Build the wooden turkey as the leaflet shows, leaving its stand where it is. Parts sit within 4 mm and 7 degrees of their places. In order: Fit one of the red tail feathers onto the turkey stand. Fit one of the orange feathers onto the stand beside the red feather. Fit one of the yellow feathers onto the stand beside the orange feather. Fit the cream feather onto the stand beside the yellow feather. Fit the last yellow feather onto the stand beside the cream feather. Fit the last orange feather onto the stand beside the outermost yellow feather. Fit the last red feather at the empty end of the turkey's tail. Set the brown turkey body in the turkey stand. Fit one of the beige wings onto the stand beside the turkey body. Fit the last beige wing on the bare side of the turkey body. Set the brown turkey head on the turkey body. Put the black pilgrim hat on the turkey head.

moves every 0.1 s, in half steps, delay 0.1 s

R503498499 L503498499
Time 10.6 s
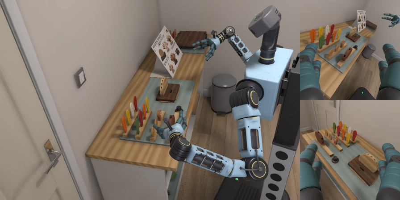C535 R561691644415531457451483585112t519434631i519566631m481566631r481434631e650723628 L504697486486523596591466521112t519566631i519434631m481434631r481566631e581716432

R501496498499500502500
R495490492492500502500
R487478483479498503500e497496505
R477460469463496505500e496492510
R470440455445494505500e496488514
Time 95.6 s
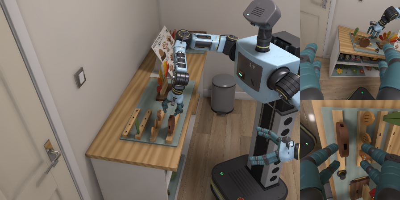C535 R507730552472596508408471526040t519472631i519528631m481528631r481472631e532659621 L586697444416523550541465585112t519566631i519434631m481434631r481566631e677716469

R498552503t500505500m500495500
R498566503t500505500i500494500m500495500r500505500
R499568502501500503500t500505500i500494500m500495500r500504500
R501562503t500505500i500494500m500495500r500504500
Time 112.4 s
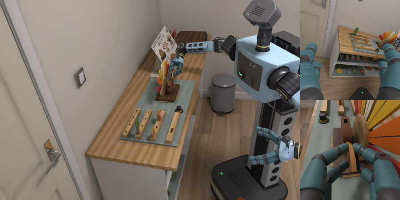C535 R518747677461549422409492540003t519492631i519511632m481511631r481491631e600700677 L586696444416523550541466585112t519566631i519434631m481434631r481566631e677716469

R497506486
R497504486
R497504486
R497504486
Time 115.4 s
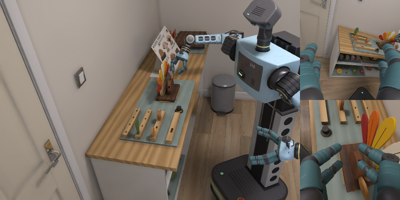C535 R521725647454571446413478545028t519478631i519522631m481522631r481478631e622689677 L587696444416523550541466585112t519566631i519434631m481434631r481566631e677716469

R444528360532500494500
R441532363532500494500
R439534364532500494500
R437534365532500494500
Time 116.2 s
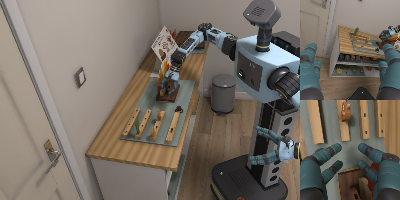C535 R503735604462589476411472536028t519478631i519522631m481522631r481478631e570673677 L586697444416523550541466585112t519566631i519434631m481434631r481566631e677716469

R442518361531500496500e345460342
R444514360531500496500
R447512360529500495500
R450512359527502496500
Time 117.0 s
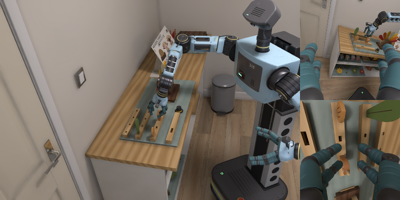C535 R484741560469595507409468527028t519478631i519522631m481522631r481478631e531667624 L586697444416523550541466585112t519566631i519434631m481434631r481566631e677716469

R477528417510500499500e512528380
R488518452
R492508479
hold
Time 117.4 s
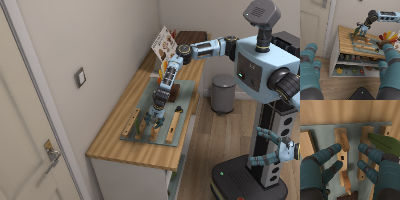C535 R480746545470594514409468525028t519478631i519522631m481522631r481478631e532672602 L586697443416523550541465585112t519566631i519434631m481434631r481566631e677716469

hold
hold
hold
hold
hold
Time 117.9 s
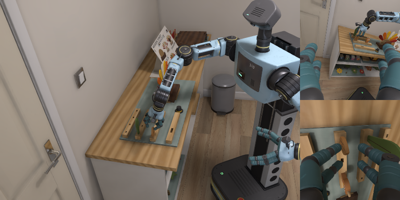C535 R480746544470594514409467524028t519478631i519522631m481522631r481478631e532673600 L586697444416523550541465584112t519566631i519434631m481434631r481566631e677716469

R501498506
hold
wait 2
R502520504t500505500i500494500m500496500r500504500
R502540504
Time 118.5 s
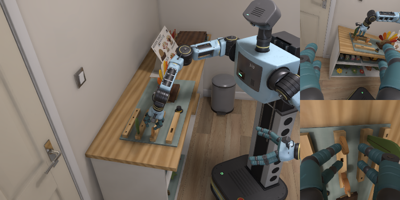C535 R480746544469594514409467524028t519478631i519522631m481522631r481478631e532672601 L586697444416523550541465585112t519566631i519434631m481434631r481566631e677716469

R502558504t500505500r500504500
R501564503t500505500i500494500m500496500r500504500
R501552503t500505500i500494500m500496500r500504500
R501536503t500505500r500504500
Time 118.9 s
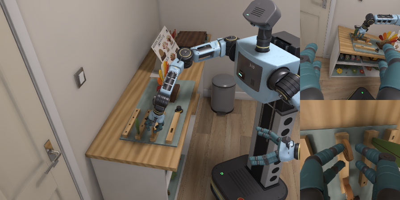C535 R479754544470594514409467524016t519483631i519516631m481518631r481482631e533677599 L586697444416523550541465585112t519566631i519434631m481434631r481566631e677716469

R502518501t500505500i500494500m500496500r500504500
Rt500505500i500494500m500496500r500504500
Rt500501500i500499500r500504501
Rm500496500r500504500
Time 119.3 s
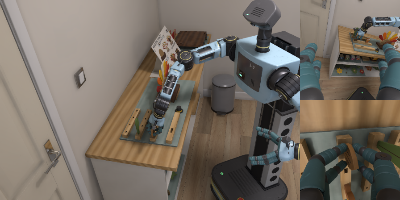C535 R480758544470594514409467524006t519489631i519511632m481514631r481486631e533680598 L586697444416523550541465585112t519566631i519434631m481434631r481566631e677716469

Rt500499500m500496501r500505500
Rt500501499i500497498m500501500r500501499
Rt500505498i500491497m500495498r500506498
Rt500509496i500486494m500489494r500511494
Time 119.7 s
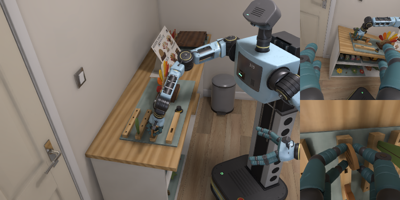C535 R480759544470594514409467524007t519488631i519511632m481512632r481489632e533680598 L586697444416523550541465585112t519566631i519434631m481434631r481566631e677716469

Rt500511496i500483493m500485493r500515493
hold
R502492504t500510496
R500482504
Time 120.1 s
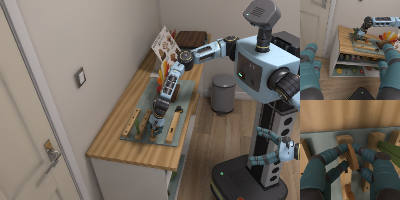C535 R480759544470594514409467524003t519490631i519510631m481511630r481490630e533680598 L586697444416523550541465585112t519566631i519434631m481434631r481566631e677716469

R500464504
R501448503
R505430510506500499500e497456512
R514416526512502496500
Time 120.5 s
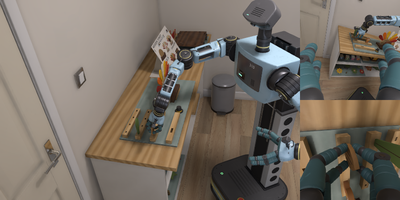C535 R480754544470594514409467524003t519490631i519509631m481510630r481491630e533677600 L586697444416523550541465584112t519566631i519434631m481434631r481566631e677716469

R525410549521504492500
R541414573529504488500
R553426595537504483500
R560440607543504480500
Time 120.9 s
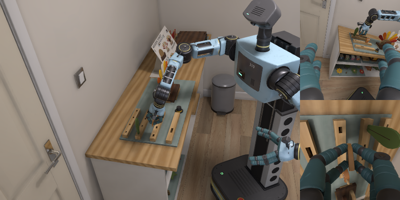C535 R483741551473593523408468522003t519490631i519509631m481510630r481491630e532669604 L586697444416523550541465584112t519566631i519434631m481434631r481566631e677716470

R561456612546506480500e500468533
R559468611549506479500e501476524
R556478609549508479500e502482520
R552484609549508479500
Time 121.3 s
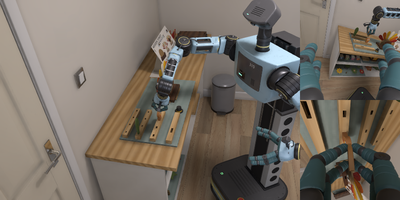C535 R492733568482588545406472517003t519490631i519509631m481510630r481491630e531663611 L586697444416523550541465584112t519566631i519434631m481434631r481566631e677716470

R549492609549506479500
R545502612549506479500
R540510616547506478500
R535520617547506478500
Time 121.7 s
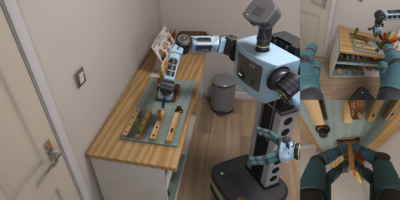C535 R500731586493574567403478514003t519490631i519509631m481510630r481491630e531662615 L586697444416523550541465584112t519566631i519434631m481434631r481566631e677716470

R527532621547506478500e498526518
R519542626549506479500
R510552630546506480500
R503560630542506482500
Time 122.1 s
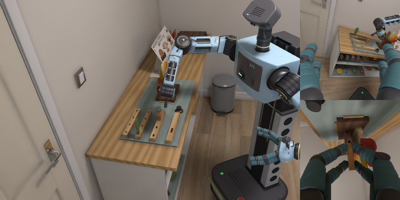C535 R505734605503555583402487512003t519490631i519509631m481510630r481491630e531666619 L586697444416523550541465585112t519566631i519434631m481434631r481566631e677716469

R500560616536504485500
R500552597525502490500
R501536569516500494500
hold
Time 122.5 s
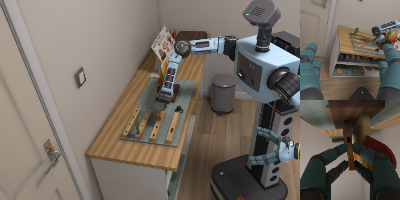C535 R505743624510536593401493513003t519490631i519509631m481510630r481491630e531674621 L586697444416523550541466585112t519566631i519434631m481434631r481566631e677716469

R503508518504500498500
hold
hold
hold
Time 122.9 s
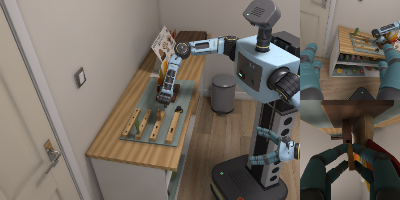C535 R505745629511532594401494513003t519490631i519509631m481510630r481491630e531676623 L586697444416523550541466585112t519566631i519434631m481434631r481566631e677716469

hold
hold
R502502501
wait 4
R501502506499500502500r500512495
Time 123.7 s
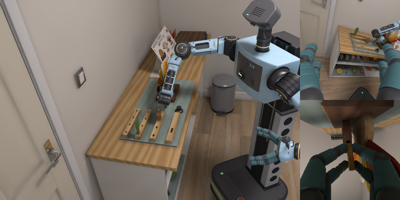C535 R505746629511532594401494513003t519490631i519509631m481510630r481491630e531676622 L586697444416523550541465585112t519566631i519434631m481434631r481566631e677716469

R502502511496500502500
R503504514495500504500e500490507
R504504517
R505504515
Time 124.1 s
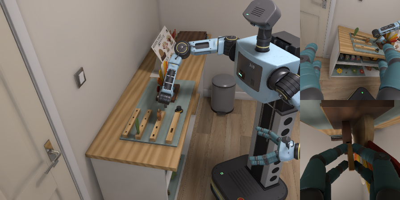C535 R505746630510534594401493513003t519490631i519509631m481510630r481491630e531675623 L586697444416523550541466585112t519566631i519434631m481434631r481566631e677716469

R505506515
R505506515
R504506517
R504506517
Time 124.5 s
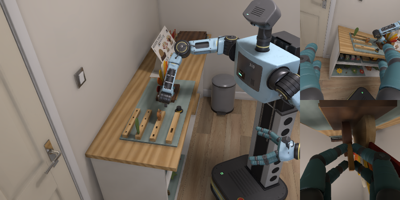C535 R506747632510534593401492513003t519490631i519509631m481510630r481491630e532675625 L586697444416523550541465585112t519566631i519434631m481434631r481566631e677716470

R503506518
R503506518
R504506517
R502506515
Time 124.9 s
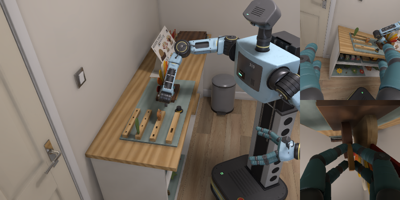C535 R506748635510534593401492513003t519490631i519509631m481510630r481491630e532675626 L586697444416523550541465585112t519566631i519434631m481434631r481566631e677716470

R501504513
hold
hold
R502502504t500508497i500487494m500488495r500511496
R501500503501496503500t500503499i500494498m500495498r500504498
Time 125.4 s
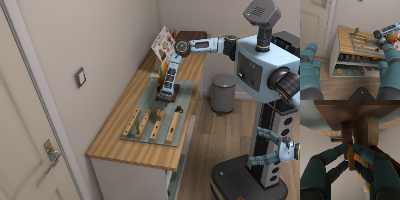C535 R506749636510534593401492513003t519490631i519509631m481510630r481491630e532675627 L586697443416523550541465584112t519566631i519434631m481434631r481566631e677716470

R502500501501492503500t500499500i500501500m500501500r500499500
R502500501502490504500t500497500i500503500m500503500r500497500
R503500499502488504500t500496500i500505500m500505500r500495500
R500498496501488506500t500485500i500516499m500515500r500485500
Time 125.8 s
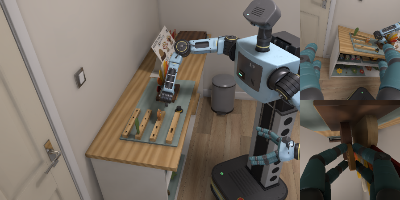C535 R506749636507534594401491510006t519488631i519511632m481512630r481489631e532675627 L586697444416523550541465585112t519566631i519434631m481434631r481566631e677716470

R498492485500490504500
R496486473500492504500m500510500
R495478452490494505500i500505500m500504500r500495500
R495472433479496508500t500499500
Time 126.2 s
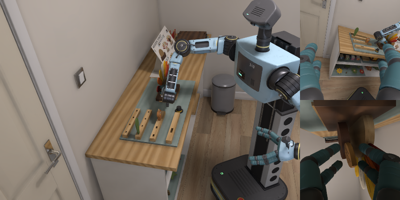C535 R506748634500533594401489504034t519475631i519525631m481525631r481476631e532674627 L586697444416523550541466585112t519566631i519434631m481434631r481566631e677716470

R497468422466498512500
R499466419458498514500e502460508
R498466421454498513500e505458518
R498468425451498514500e508458524
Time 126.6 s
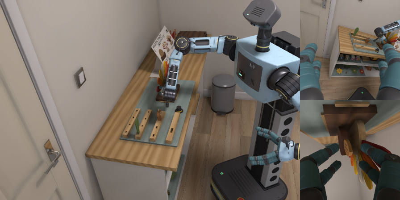C535 R505744622496547588401484504036t519474631i519526631m481525631r481475631e532669627 L586697444416523550541465585112t519566631i519434631m481434631r481566631e677716470

R494472432451498514500
R490476434450498515500
R483480437452498517500
R479482439452498517500
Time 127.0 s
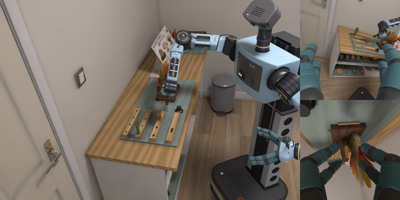C535 R504740609490569572403478508036t519474631i519526631m481525631r481475631e533663631 L586697444416523550541465584112t519566631i519434631m481434631r481566631e677716469

R474484441451498514500
R469488440451498514500
R468494439450498515500
R464500437450498515500
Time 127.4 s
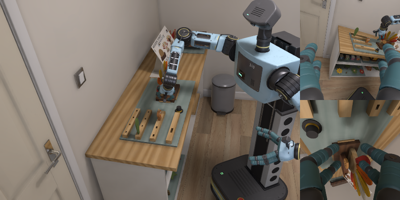C535 R499737599483584551405473514036t519474631i519526631m481525631r481475631e535661636 L586697444416523550541465584112t519566631i519434631m481434631r481566631e677716469

R462508433450498515500
R462514429453498515500e500512504
R466520434461498513500e496514495
R476524444470498510500e495510490
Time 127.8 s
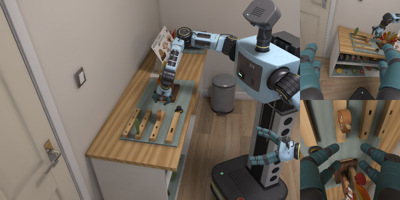C535 R493738587475593527407470521036t519474631i519526631m481525631r481475631e536663639 L586697444416523550541466585112t519566631i519434631m481434631r481566631e677716469

R486520463480498506500e495510490
Re498508496
hold
hold
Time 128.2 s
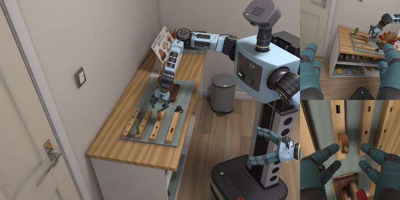C535 R490742579472595514408469524036t519474631i519526631m481525631r481475631e535664637 L586697444416523550541465585112t519566631i519434631m481434631r481566631e677716470

hold
R501520503t500505500i500494500m500496501r500504500
R501542503
R501560503t500505500r500504500
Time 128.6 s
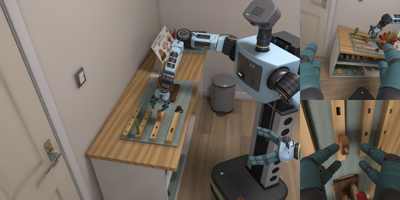C535 R490742579471595513408469524035t519474631i519526631m481525631r481475631e535665638 L586697444416523550541466585112t519566631i519434631m481434631r481566631e677716469

R502566501t500505500i500494500m500495500r500504500
R503554502t500505500i500494500m500494500r500504500
R503538502t500505500i500494500m500494500r500504500
Rt500505500i500494500m500494500r500504500
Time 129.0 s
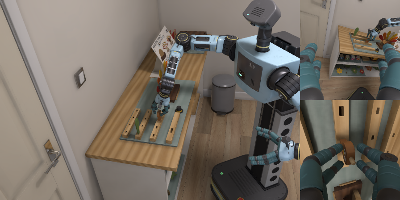C535 R489752579471595513408469524021t519481631i519518631m481520631r481480631e534669636 L586697444416523550541465585112t519566631i519434631m481434631r481566631e677716469

Rt500505500i500494500m500494500r500504500
Rt500499500i500499500m500494500r500504500
Rt500499500m500499500r500504500
Rt500512495i500481491m500483492r500516493
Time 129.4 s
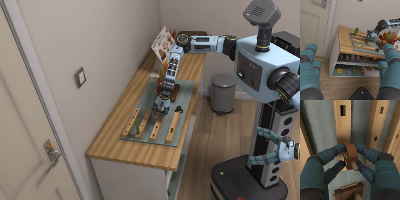C535 R490754579471595513408469524014t519485631i519515632m481514632r481483631e534670635 L586697444416523550541466585112t519566631i519434631m481434631r481566631e677716469

Rt500524488i500465479m500467480r500532482
Rt500531481i500456466m500457465r500542468
Rm500458467r500541470
Rt500529483i500458467
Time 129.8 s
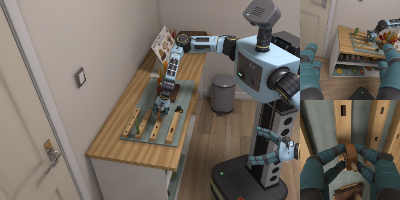C535 R490755579472595513408469524010t519487630i519513631m481512631r481486630e534670635 L586697444416523550541465585112t519566631i519434631m481434631r481566631e677716469

hold
R499492502t500528484
R499482502
R501466503e502478504
R501448503
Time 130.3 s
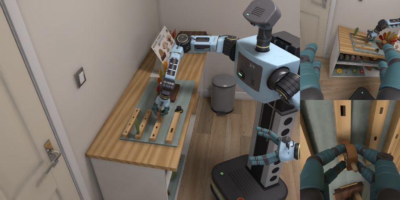C535 R490753579472595513408469524009t519487630i519513631m481512631r481486630e534670635 L586697444416523550541465585112t519566631i519434631m481434631r481566631e677716469

R502432511
R507420523
R515416547
R524418574501500498500
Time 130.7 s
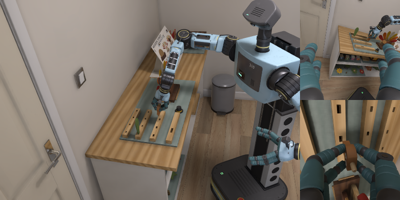C535 R490743581471595513408469524009t519487630i519512631m481512631r481486630e535665638 L586697444416523550541465584112t519566631i519434631m481434631r481566631e677716469

R530426598500500496500
R535438612499500494500
R537446621499500494500e577500603
R539452625500500493500e584508599
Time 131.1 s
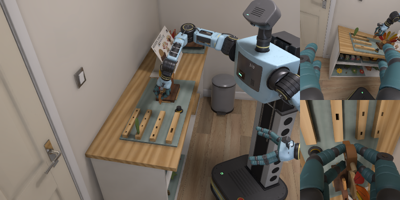C535 R495731596473595512408470524009t519487630i519512631m481512631r481486630e543662653 L586697444416523550541465584112t519566631i519434631m481434631r481566631e677716469

R541454626500500493500
R541456626500500493500
R541458626500500493500
R540462627500500493500
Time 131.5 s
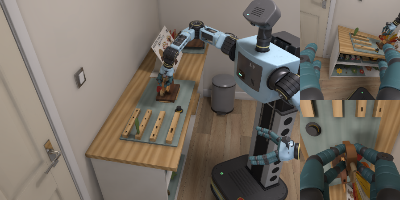C535 R501723616475596511407473524009t519487630i519512631m481512631r481486630e558665669 L586697444416523550541466584112t519566631i519434631m481434631r481566631e677716469

R537466628500500493500
R538474631
R536488630502502494500
R535506627502502494500
